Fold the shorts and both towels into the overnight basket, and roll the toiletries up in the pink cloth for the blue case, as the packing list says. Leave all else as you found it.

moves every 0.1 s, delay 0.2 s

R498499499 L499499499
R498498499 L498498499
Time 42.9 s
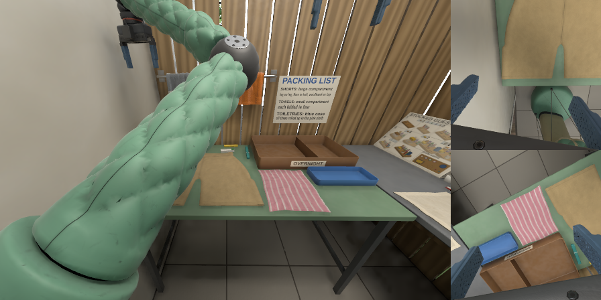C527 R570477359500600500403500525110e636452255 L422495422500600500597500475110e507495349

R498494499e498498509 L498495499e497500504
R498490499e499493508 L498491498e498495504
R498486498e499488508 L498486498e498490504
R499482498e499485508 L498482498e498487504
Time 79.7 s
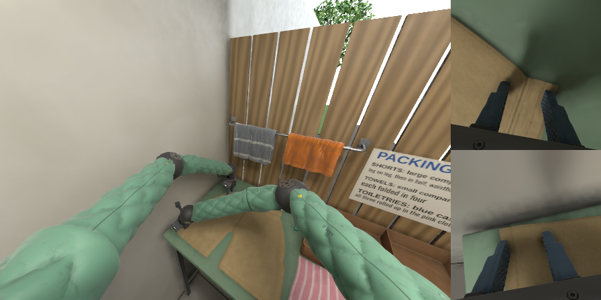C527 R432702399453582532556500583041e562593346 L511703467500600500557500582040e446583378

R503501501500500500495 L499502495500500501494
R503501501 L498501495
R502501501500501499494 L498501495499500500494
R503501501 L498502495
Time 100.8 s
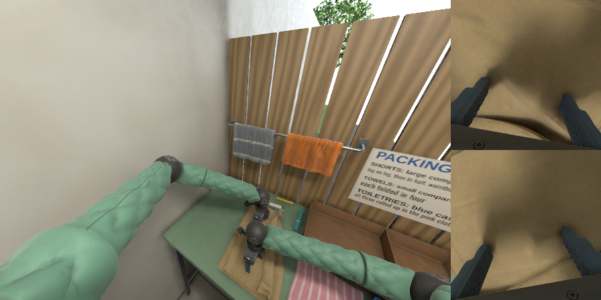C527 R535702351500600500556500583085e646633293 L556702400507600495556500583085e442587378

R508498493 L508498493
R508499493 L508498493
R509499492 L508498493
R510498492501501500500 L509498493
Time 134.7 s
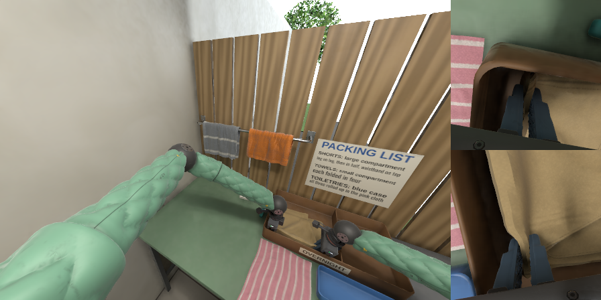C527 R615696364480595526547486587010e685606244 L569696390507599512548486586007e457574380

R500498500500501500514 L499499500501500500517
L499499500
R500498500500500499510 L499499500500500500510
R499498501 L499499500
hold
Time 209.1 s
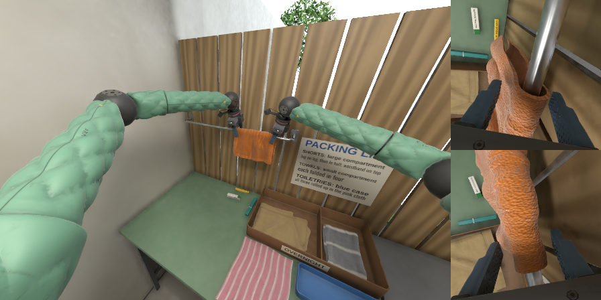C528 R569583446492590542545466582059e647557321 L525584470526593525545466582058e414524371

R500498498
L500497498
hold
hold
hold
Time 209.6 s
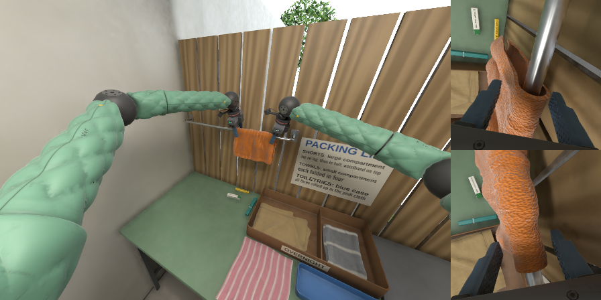C528 R569583445492590542545466582059e647557321 L525583470526593525545466582058e414524371

R499499498500500500497 L499499498500500501497
R499499497500500500496 L499499497
R499499497 L499499496
R499499497500500500497 L499499496501499500497
R499499497
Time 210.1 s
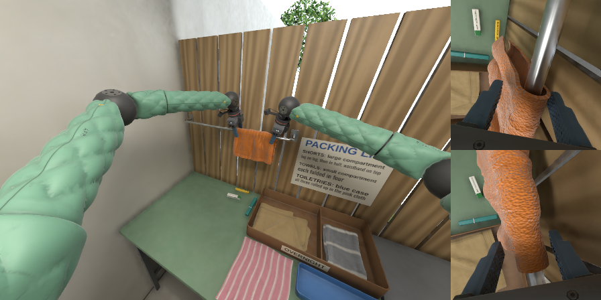C528 R569583445492590542545466582055e647557321 L524584470525594525546466582055e414524371

R500499497500500500497 L500498498500500500497
hold
R500498499500500500497 L501498498500500500497
R500498499
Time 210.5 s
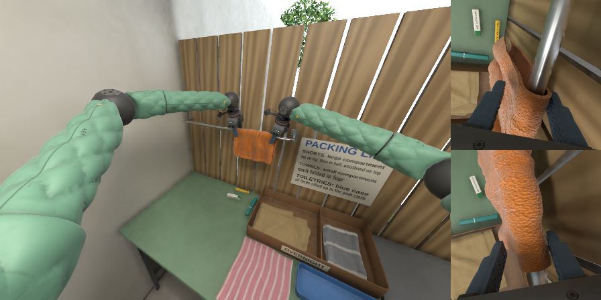C528 R569584445492590542545466582049e647557321 L524584469525593525545466583049e413524371

R500498498501500500497 L500498498500500500497
hold
R500498498500500500497 L500498498500500500497
hold
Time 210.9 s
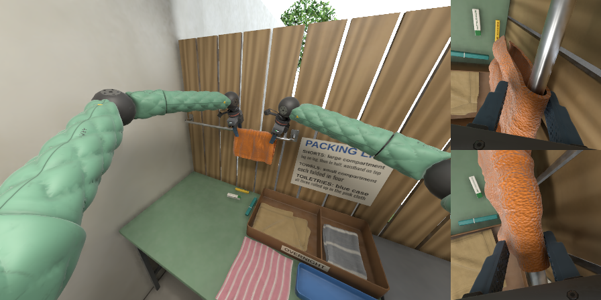C528 R569584445492590542545466582043e647557320 L524584469525594525545466583043e413524371

R500498498500500500497 L500498498500500500497
hold
R499498498500500500497 L500498498500500500497
hold
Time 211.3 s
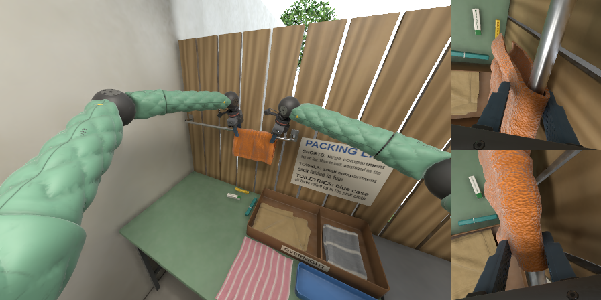C528 R569584445492590542545466582038e647557320 L524584469525594525545466583038e413524371

R499499497500500500497 L500499497500500500497
hold
hold
hold
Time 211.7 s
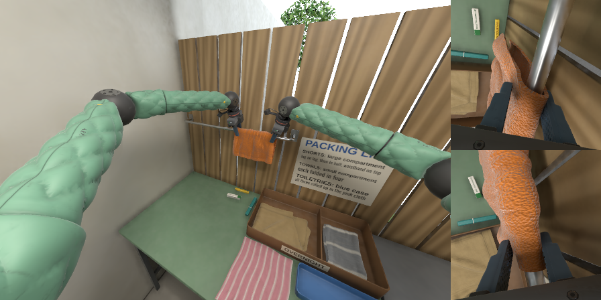C528 R569584445492590542545465582034e647557320 L524584469525593525545466583033e413524371

R499497496 L499497497
R498496496 L499495496
R498495495 L498494496e513504504
R498494495 L498494496
hold
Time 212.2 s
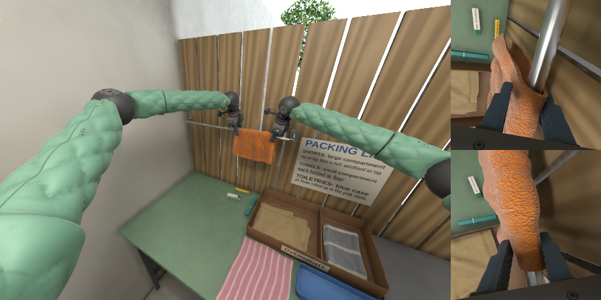C528 R568583444492590542545465582034e647557320 L524583469525593525545466583033e412523370

hold
hold
hold
R498499497500500500497 L499498497500500500497
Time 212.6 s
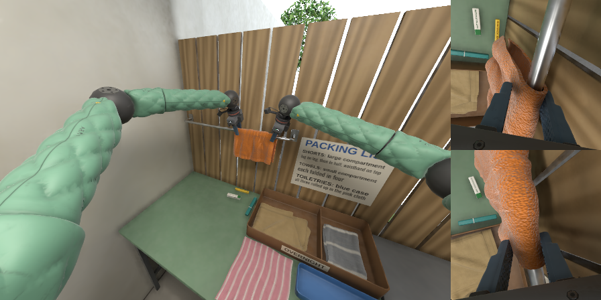C528 R568582444492590543545465582034e647556320 L524582469525593525545466583033e412522370

R499498498 L499497498
R499498499499499500497 L500497499500500500497
R499498499499499500497 L500496500
R500497500500500500497 L500496500500500501497
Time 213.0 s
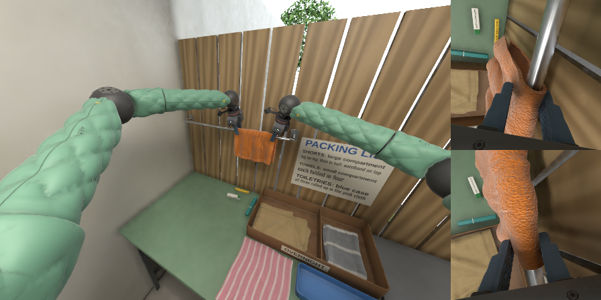C528 R569582444492590543545465582031e647556320 L524582469526593525545465582031e412522370

R500498500500500500497
R500499499500500501497 L501498499500500500497
R500499498500500501497
R499499498499500500497 L500498498500500500497
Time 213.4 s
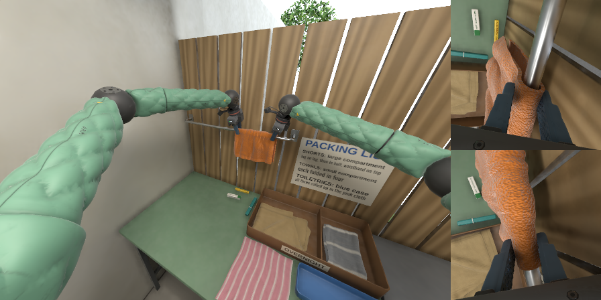C528 R569581445492590542545465582026e647556321 L524581470525593525545466582026e414522371

R499499498
R499499498500500500497 L500498498500500500497
hold
R500499497500500500497 L500498498500500500497
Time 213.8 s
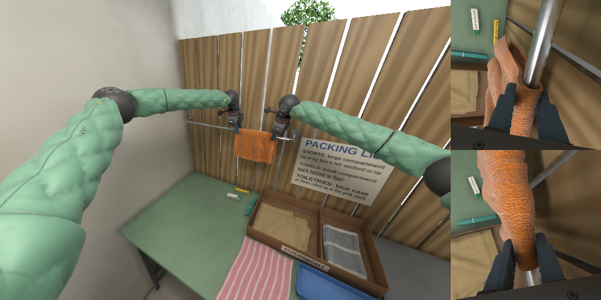C528 R569581445492590542545466582024e647556321 L524582470525593525545465582023e414522371

hold
hold
hold
hold
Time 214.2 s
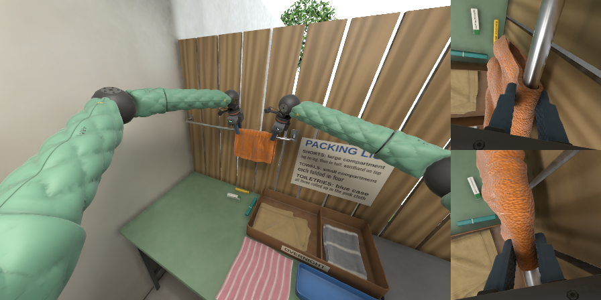C528 R569581445492590543545465582024e647556321 L524582470525593525545465582023e414522371

L499498497
hold
hold
hold
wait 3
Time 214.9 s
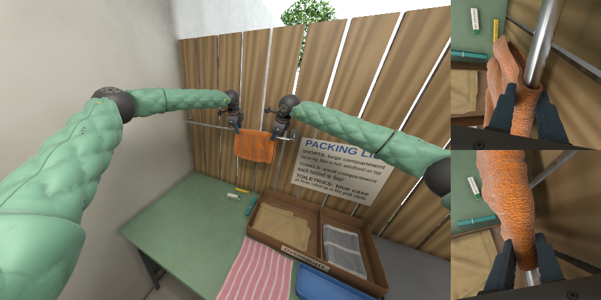C528 R569581445492590543545465582024e647556320 L524582470525593526545465582023e413522370

R500497497 L499496497
R499496496 L499495497
R499494496 L499493496
R499493496 L499492496
R498492496 L499492496
R499493496 L499492496
R499493496 L499492496
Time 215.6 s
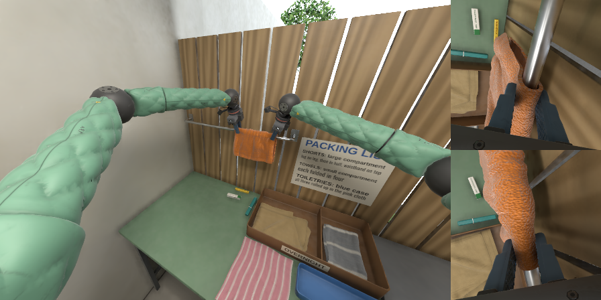C528 R569580445492590542545465582024e647555320 L524580469525593525545466583023e413521370

R499492496 L499492496
R498491495 L499493496
R498492496 L499494497
R499494497500500501497 L499496498500500500497
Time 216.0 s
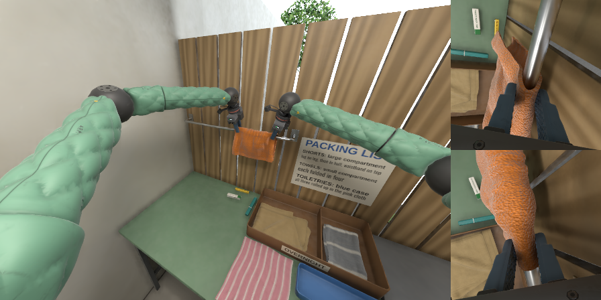C528 R568579444492590542545465582024e647555320 L524579468525593525545466583023e412521369

R500496498499500501497 L500496499
R500496498 L500496499500500500497
R500496498500500500497 L500496498500500500497
R500495498 L499495497
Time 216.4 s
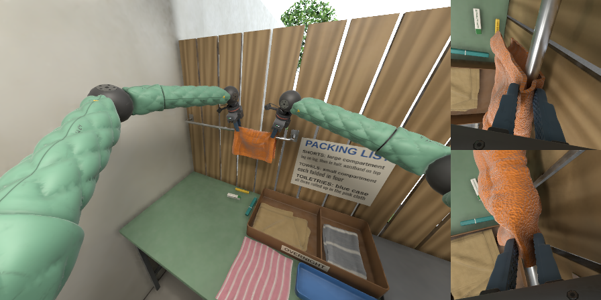C527 R568577444492590542545466582019e647554321 L523577469525593525545465582019e413520370

R500494497500500500497 L499494496500500500497
R499493497 L499493496
R499494497500500500497 L500494497500500500497
R500495497 L500494498
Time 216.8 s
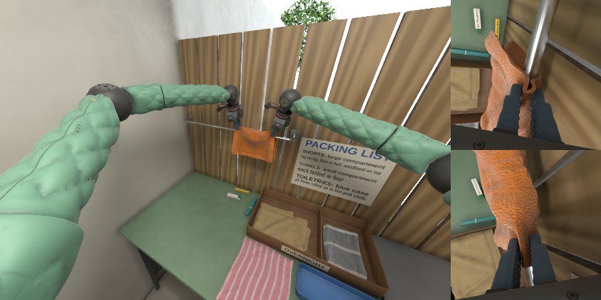C528 R568575444492590542545466582013e647553321 L523575468525593525545466583013e412520369

R500495497500500500497 L500495498500500500497
L500496498
L500497498500500500497
hold
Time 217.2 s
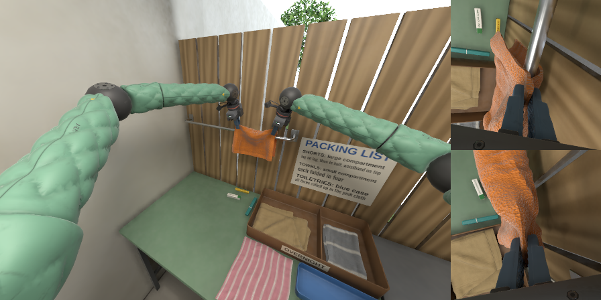C528 R568574443492590542545466582007e647552321 L523574468526593525545466583007e412519369

R500498498500500500497
hold
hold
L500498498500500500507
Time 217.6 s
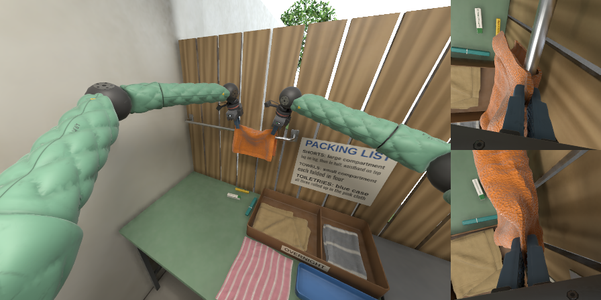C528 R568573443492590542545466582006e647552321 L523573468526593525545466583005e412519369

L500498498500500500490
hold
hold
hold
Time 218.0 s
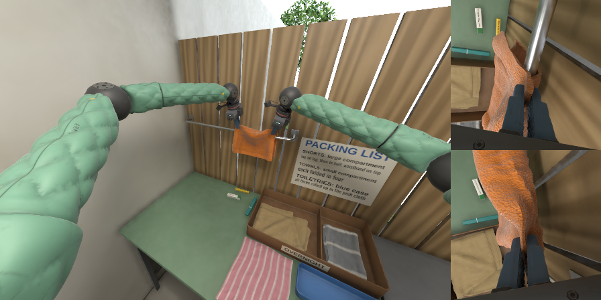C528 R568573443492590542545466582006e647552321 L523573468526593525545466583006e412519369

hold
hold
hold
hold
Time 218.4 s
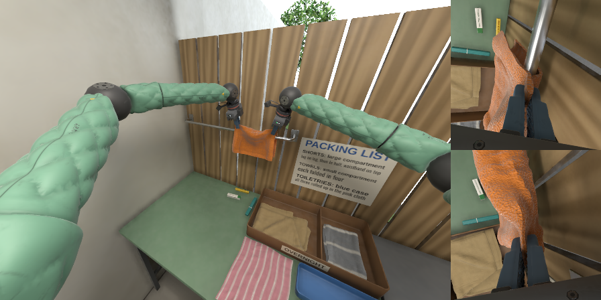C528 R568573443492590542545466582006e647552321 L523573468526593525545466583005e412519369

hold
hold
hold
hold
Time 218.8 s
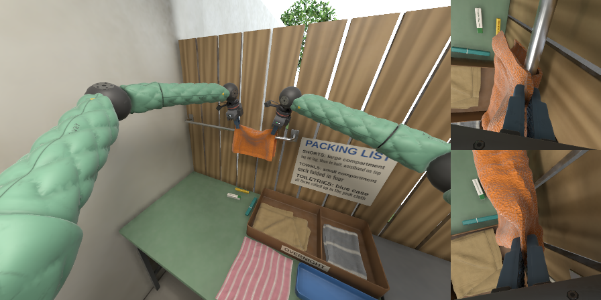C528 R568573443492590542545466582006e647552321 L523573468526593525545466583005e412519369

hold
hold
R500489497501500500500 L500488497501500500500
R500478495 L499478496
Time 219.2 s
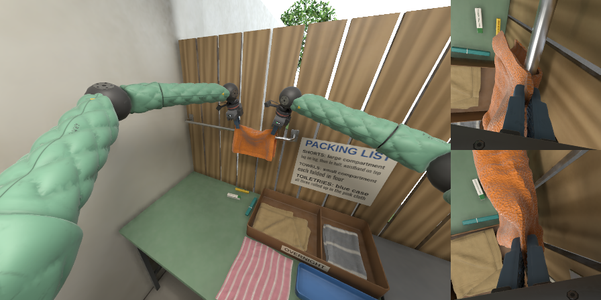C528 R568573443492590542545466582006e647552321 L523573468526593525545466583005e412519369

R499472493502500499500 L498472494502501500500
R498470492 L496471493e508494500
R497470491502499499500 L495470492502500499500e507493500
R496468490 L495467491e505493499
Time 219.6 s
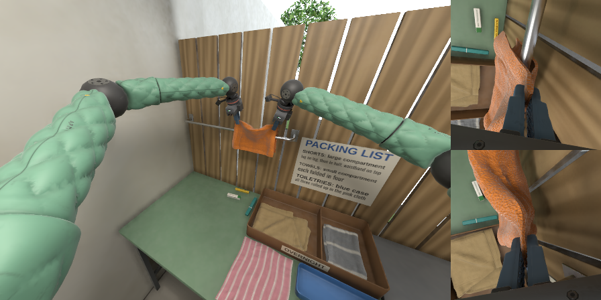C528 R567565441493590544545464582006e647549320 L522565466526593526545464582005e410516368

R495465489502500499500 L494465489501500499500e503494498
R493461487 L492461487502500499500e502491497
R490459483502500499500e492480503 L489459484e498490495
R488460480 L486461481e495491494
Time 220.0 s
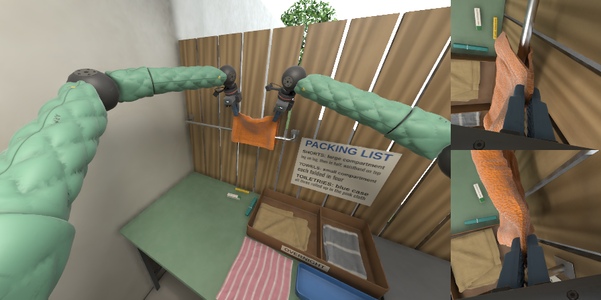C528 R565552438493589546544461581006e647543320 L520551463527592528544462581005e407510365

R486470478501500499500 L484470479501500500500
R483484476 L481483478
R476499474 L475499475
R470512472499500501500 L469512472499501500500
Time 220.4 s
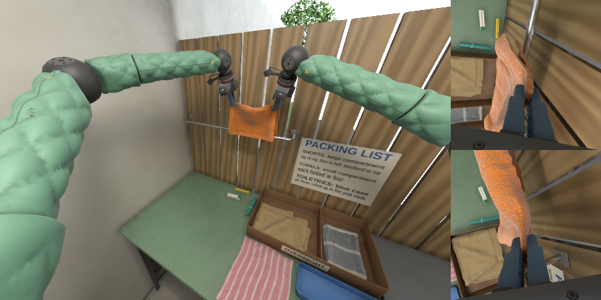C527 R560538430495588547544460580006e646534319 L513538456527591530544460580005e400504360

R466523473498500501500 L466523472498501500500
R466528476498500501500 L467528475498500501500e472515492
R472531482 L473531482e480514495
R481532488499500501500 L481531489499500501500
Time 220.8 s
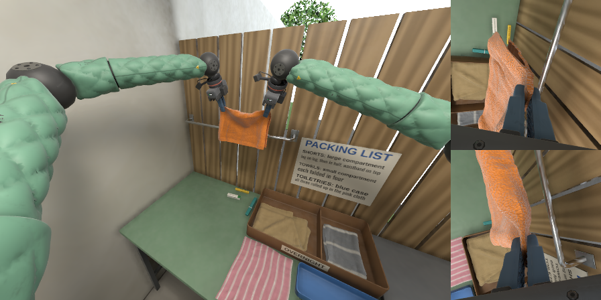C527 R547545419494589546544461581006e645535320 L500545445528592529545461581005e385507354

R486537492 L485537492498500501500
R487540495499499501500 L488540495
R487545496 L487544496e493522504
R487547496499500501500 L487547496e494521504
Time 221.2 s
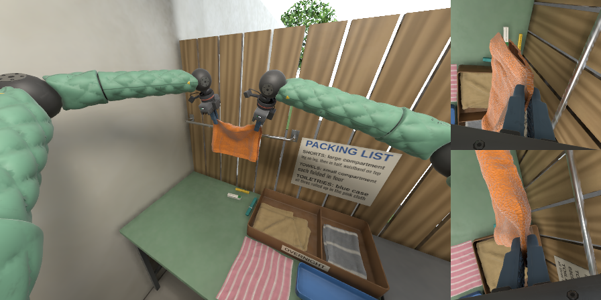C527 R538560415493589545545463581006e645542323 L492560441526593527545464582005e375513351

R489547497 L488547497499500501500e497521506
R490549497 L490548497e500522508
R493547498499500500500 L493547498e502523509
R495547498 L495547498e503522509
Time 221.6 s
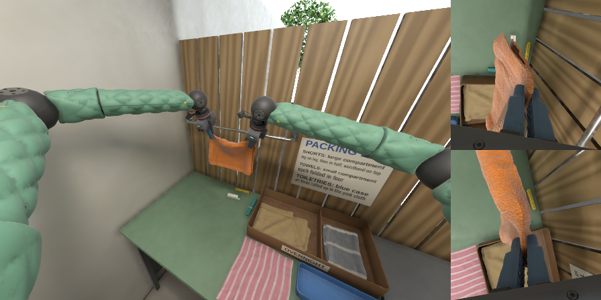C527 R533581414492590544545464582006e643552324 L486581440526593526545465582005e370521350

R496542500499500501500 L497542499499500500500e506519510
R497542499 L497542499e508519511
R498540500 L498540500499500501500
R498538499499500501500 L498538499
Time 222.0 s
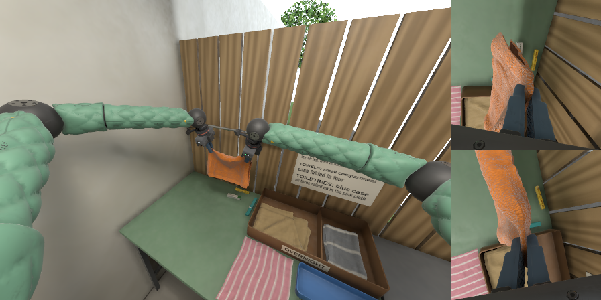C527 R530601415492590542545466582006e642563325 L484601440525593525545466582005e368529351

R498536499 L498535499
R499534499 L498534499499500500500e511516511
R499533499 L499533499499500501500
R500531499499500501500 L500529499
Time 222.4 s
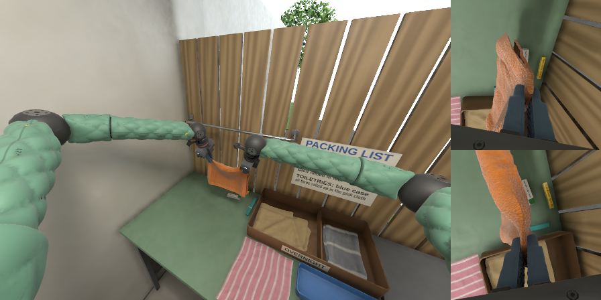C527 R529618415491591541545467583006e642572325 L482618440525594524546467583005e368536353

R500529499 L500529499
R500526499 L500526499499500500500
R500524499 L500525498
R501521498 L500520499e513511510
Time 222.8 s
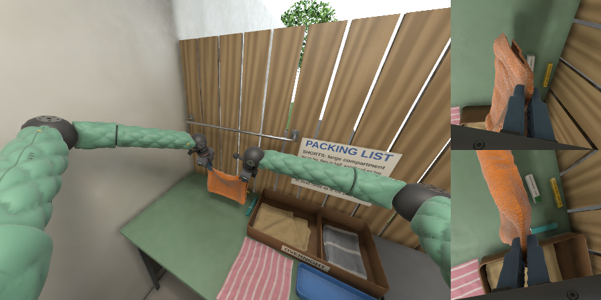C527 R529632415490591540546468583006e641580324 L482632441524594523546468583005e370541356

R501512498 L500512499500500501500
R501502499
hold
R501498498499500500500 L501497498
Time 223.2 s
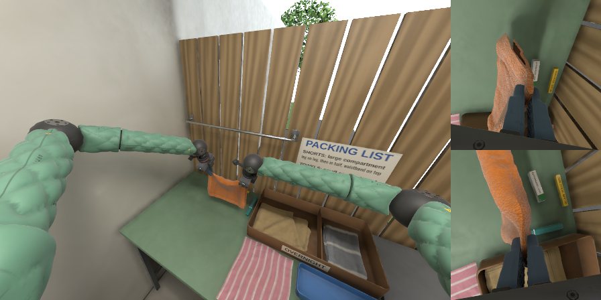C528 R529639415491591540546468583006e640585324 L482640441524595522546469583005e372544357

L501498498
hold
hold
hold
R501498498
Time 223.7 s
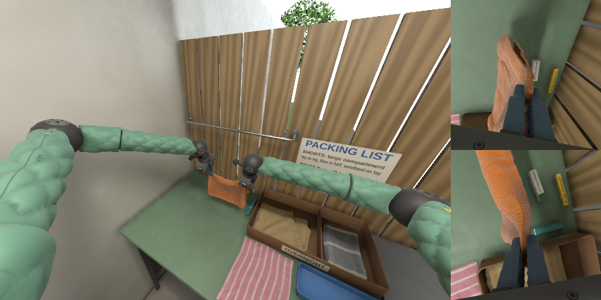C527 R529639415491591539546469583006e640585324 L482639441524595522546469583005e372544357

L502498499
hold
hold
hold
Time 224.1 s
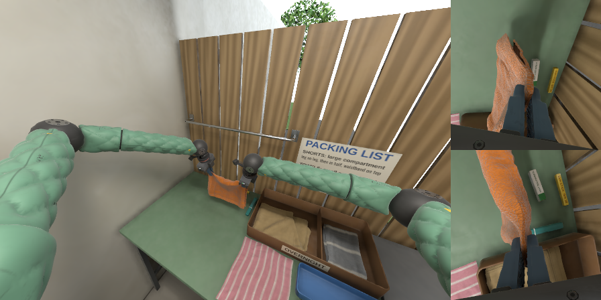C527 R529639415491591540546469583006e640585324 L482639441524595522546469583005e372544357

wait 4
R502505498 L500504498
R504512497 L500512498501500501500
R504517496e497509500 L500517498501499502500
R504518496 L501517498501499502500
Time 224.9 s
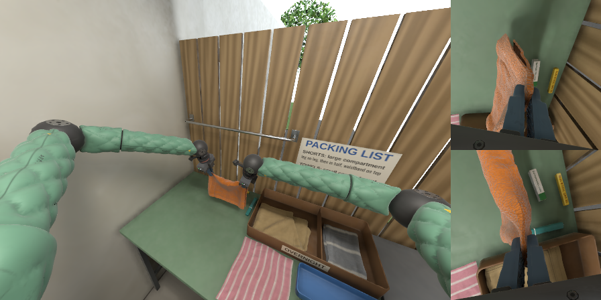C527 R529641415491591540546469583006e640585324 L482641441523595522546469583005e373544358

R504518497 L500517498501499502500
R504519496499500500500 L499519498501499503500
R503518496 L499518497501499503500
R502518494 L500518495501499502500e514508509
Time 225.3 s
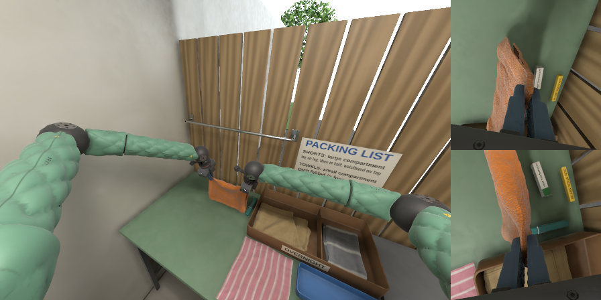C528 R531649414491591539546469583006e641588322 L482649441520595524546469583005e374547359

R498518489 L498518489501499502500
R495517484 L495516483501499502500
R492518479 L492517479501499502500
R491518476 L491517477501500502500
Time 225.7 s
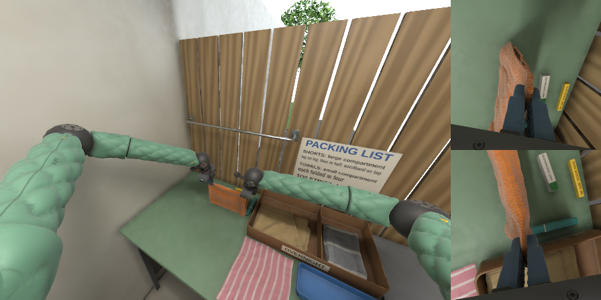C528 R530658411491592539546469583006e641593321 L481658438517595526545469584005e376549360

R491518477500500499500 L490518478501500501500
R491519479501500499500 L491519478
R491520479 L491520479501500500500
R491519479 L492519479e496511498
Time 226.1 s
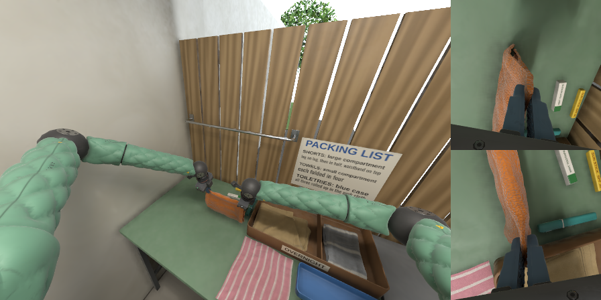C527 R526666403491592539545469583006e641598320 L477666430515595528545469583005e372552358

R491519478501500500500e493513499 L491519478501500499500e496511498
R491519479501500499500e495506501 L490519478e492519495
R491518479e492514499 L490518479e489527492
R490518479501500499500e492520497 L490518479501500500500
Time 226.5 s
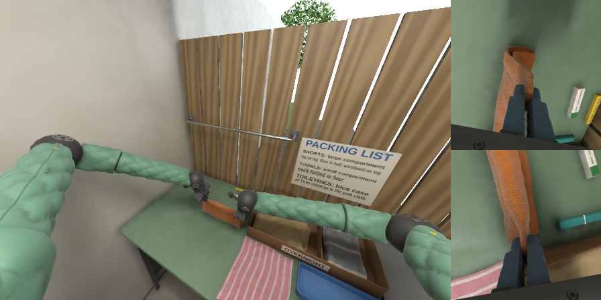C527 R522675394492591541546467583006e640604318 L473675421516594529545467583005e368556356

R491518478e494518496 L491517479
R492517479 L491516479501500499500
R492516480501500500500 L492516480501500499500
R491516480 L492516479
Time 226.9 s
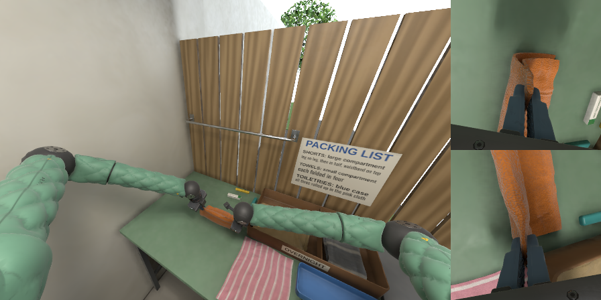C527 R519683386493591542545466582006e638610317 L469683413517594530545466582005e362564351

R492514481501500499500 L492515480501500500500
R492514481 L492513482
R492512482501500500500 L492512482501500500500
R493511483 L493511483e497507497
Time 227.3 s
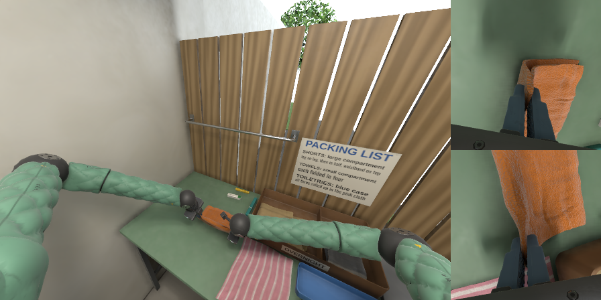C527 R515690378494590543545464582006e636616315 L465690405518593531545464582005e358569348

R494511485 L493511484e498506498
R494510486501500499500 L494510485501500500500e499508498
R495509486 L495509487e500507499
R495507488 L496507488
